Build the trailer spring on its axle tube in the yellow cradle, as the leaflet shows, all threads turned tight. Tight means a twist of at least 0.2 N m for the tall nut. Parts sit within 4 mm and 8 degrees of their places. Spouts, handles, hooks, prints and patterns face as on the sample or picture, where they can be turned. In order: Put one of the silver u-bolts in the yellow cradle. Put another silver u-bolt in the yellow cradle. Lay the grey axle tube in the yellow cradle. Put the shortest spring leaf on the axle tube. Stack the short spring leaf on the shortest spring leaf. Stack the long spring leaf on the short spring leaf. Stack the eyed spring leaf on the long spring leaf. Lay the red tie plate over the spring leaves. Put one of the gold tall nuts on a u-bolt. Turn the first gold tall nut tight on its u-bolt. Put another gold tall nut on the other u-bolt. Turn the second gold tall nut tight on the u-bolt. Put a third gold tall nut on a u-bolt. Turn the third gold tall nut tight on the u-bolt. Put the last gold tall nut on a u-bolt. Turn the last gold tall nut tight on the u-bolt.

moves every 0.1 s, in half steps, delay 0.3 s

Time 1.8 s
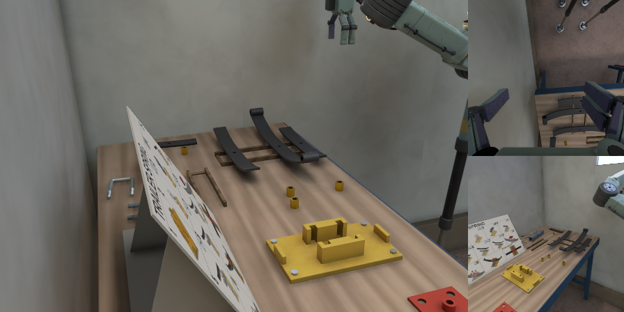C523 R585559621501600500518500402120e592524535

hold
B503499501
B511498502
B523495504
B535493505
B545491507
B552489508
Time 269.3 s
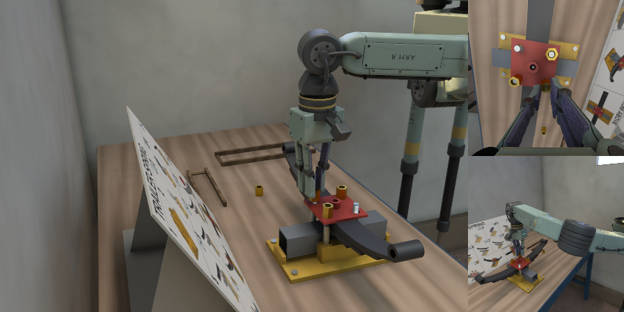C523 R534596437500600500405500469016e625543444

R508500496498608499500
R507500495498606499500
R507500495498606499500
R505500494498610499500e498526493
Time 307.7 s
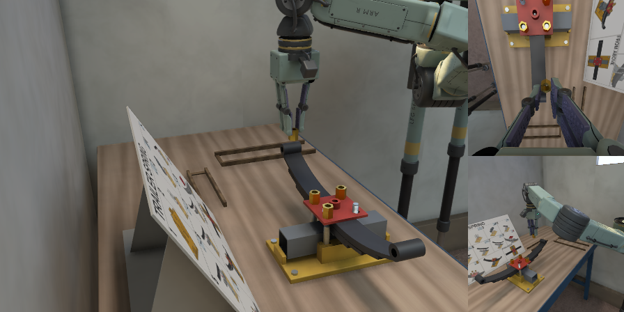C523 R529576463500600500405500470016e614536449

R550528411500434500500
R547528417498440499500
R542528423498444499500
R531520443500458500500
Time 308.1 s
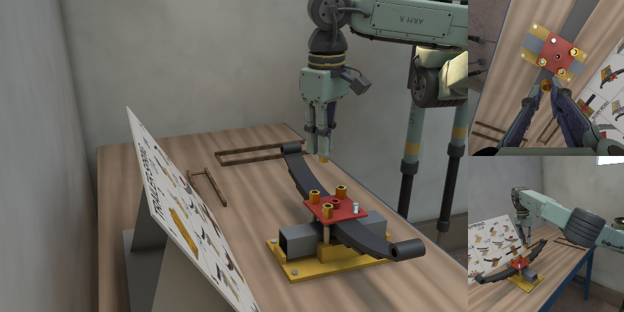C523 R541580443500600501431501427016e628536448

R524514458500468500500e518508497
R515506476497482500500e510506498
R507502488497492500500
R503500497500498500500
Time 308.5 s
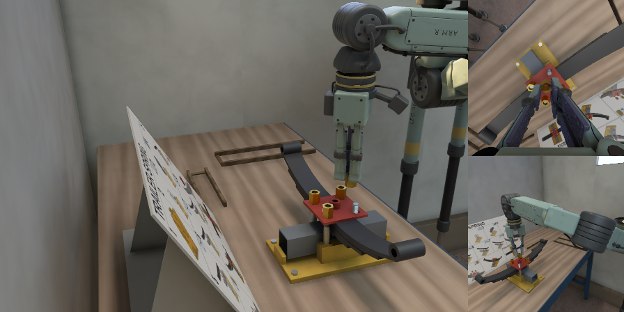C523 R549585428500600501463501407016e636536448

R500500500
hold
hold
hold
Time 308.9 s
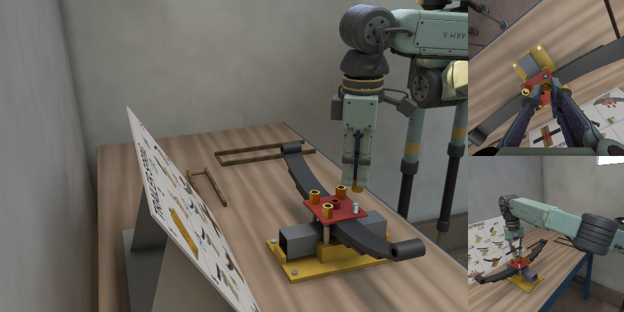C523 R550586426500600500469500405016e638537447

R500502503
R500506503499500502500
R502508501
R500510500
R500510500
R500510500
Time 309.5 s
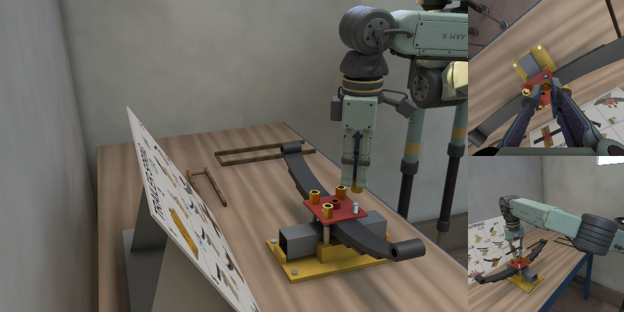C523 R550587426500600500469500405016e638538447

R501510498
R500510500
R500510500
R500512500
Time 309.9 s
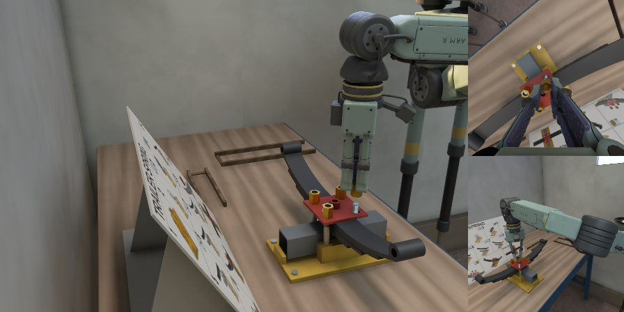C523 R550589426500600500469500405016e638538447

R500512500
R500510500
R500508500
R500510500
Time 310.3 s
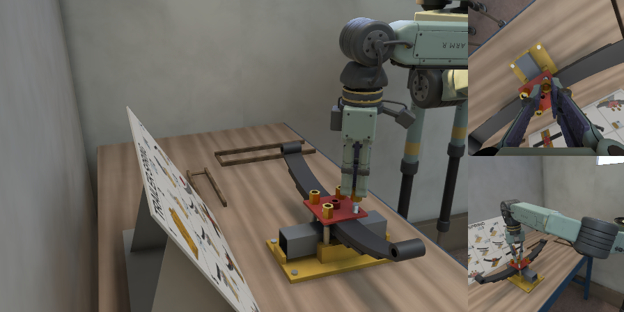C523 R550591426500600500469500405016e639539446

R500510500
R500510500
R500510500
R500512500
